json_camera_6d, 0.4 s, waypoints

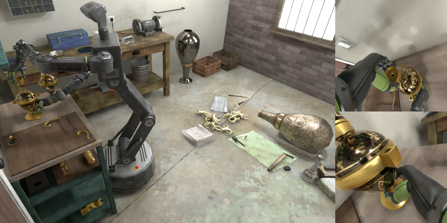R -962 -1 1644, -49 80 -34, -83 -31 45, 34, tips 16 20 124, 25 68 125, 8 68 124, -10 43 56, -22 42 51. L -966 -207 1495, 1 82 58, 59 -47 65, 51, tips 15 -12 125, 21 -78 126, 3 -78 126, -13 -75 122, -27 -76 109. Base. Camera 1785, 0 -82 -58
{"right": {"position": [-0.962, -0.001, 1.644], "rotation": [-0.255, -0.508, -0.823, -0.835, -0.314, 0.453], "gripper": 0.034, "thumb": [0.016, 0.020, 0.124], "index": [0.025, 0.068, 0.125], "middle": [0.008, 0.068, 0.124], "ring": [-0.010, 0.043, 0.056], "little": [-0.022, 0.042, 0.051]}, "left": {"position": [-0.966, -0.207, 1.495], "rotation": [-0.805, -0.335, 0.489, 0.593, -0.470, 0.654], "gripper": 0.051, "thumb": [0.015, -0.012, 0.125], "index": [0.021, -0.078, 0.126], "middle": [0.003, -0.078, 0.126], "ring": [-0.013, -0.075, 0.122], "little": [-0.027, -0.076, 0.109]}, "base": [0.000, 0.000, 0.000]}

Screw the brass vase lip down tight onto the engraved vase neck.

{"right": {"position": [-0.962, 0.003, 1.648], "rotation": [-0.263, -0.500, -0.825, -0.833, -0.313, 0.455], "gripper": 0.019, "thumb": [0.019, 0.063, 0.106], "index": [0.020, 0.045, 0.116], "middle": [0.006, 0.048, 0.115], "ring": [-0.010, 0.043, 0.056], "little": [-0.021, 0.042, 0.051]}, "left": {"position": [-0.964, -0.207, 1.496], "rotation": [-0.258, -0.556, 0.790, 0.966, -0.156, 0.206], "gripper": 0.032, "thumb": [0.018, -0.048, 0.115], "index": [0.020, -0.059, 0.121], "middle": [0.005, -0.066, 0.122], "ring": [-0.013, -0.072, 0.122], "little": [-0.027, -0.073, 0.109]}, "base": [0.000, 0.000, 0.000]}
